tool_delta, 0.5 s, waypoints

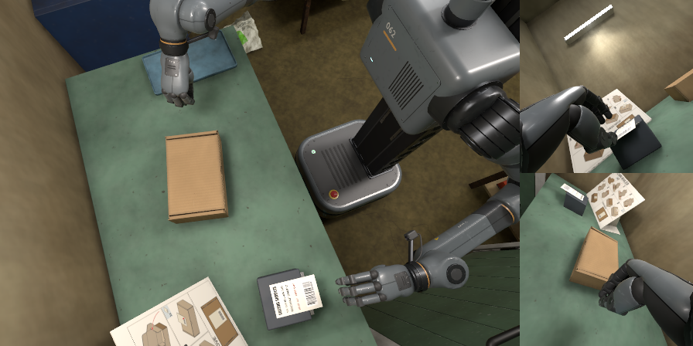R -199 708 432, 2 100 8, -21 9 -97, 0, tips 17 42 123, 24 54 125, 6 51 124, -13 51 121. L 193 738 -43, -80 58 -18, 56 82 13, 26, tips 17 -26 124, 25 -68 125, 6 -68 125, -14 -68 121. Base. Camera 1657, -1 96 29, 100 1 0

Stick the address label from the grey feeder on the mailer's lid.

R500500501t501503499i500498499m500499500r500501500 L498514546506500499501t500500500i500500500m500500500r500499500 B500500500
